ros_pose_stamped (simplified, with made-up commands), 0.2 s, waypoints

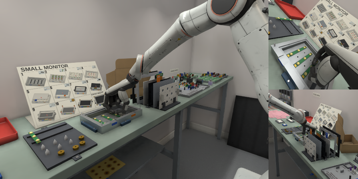R 722 -40 14, 0 5 -100, 92 38 2, 0, tips 24 50 155, 27 79 157, 9 64 89, -14 61 80, -31 60 72. Base. Camera 129 449 339, 66 -71 -25, -73 -68 -2
pose: {position: {x: 0.7216, y: -0.0397, z: 0.0136}, orientation: {x: -0.556, y: -0.831, z: -0.021, w: 0.016}}
gripper: {position: 0.0000}
thumb: {thumb_x: 0.0244, thumb_y: 0.0502, thumb_z: 0.1551}
index: {index_x: 0.0266, index_y: 0.0791, index_z: 0.1571}
middle: {middle_x: 0.0094, middle_y: 0.0639, middle_z: 0.0885}
ring: {ring_x: -0.0143, ring_y: 0.0612, ring_z: 0.0797}
little: {little_x: -0.0312, little_y: 0.0598, little_z: 0.0724}
base: {forward: 0.0000, left: 0.0000, turn_left: 0.000}

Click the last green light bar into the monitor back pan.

pose: {position: {x: 0.7245, y: -0.0238, z: 0.0286}, orientation: {x: -0.574, y: -0.818, z: -0.021, w: 0.016}}
gripper: {position: 0.0069}
thumb: {thumb_x: 0.0244, thumb_y: 0.0432, thumb_z: 0.1551}
index: {index_x: 0.0256, index_y: 0.0881, index_z: 0.1571}
middle: {middle_x: 0.0094, middle_y: 0.0619, middle_z: 0.0975}
ring: {ring_x: -0.0143, ring_y: 0.0572, ring_z: 0.0847}
little: {little_x: -0.0302, little_y: 0.0568, little_z: 0.0764}
base: {forward: 0.0000, left: 0.0001, turn_left: 0.000}
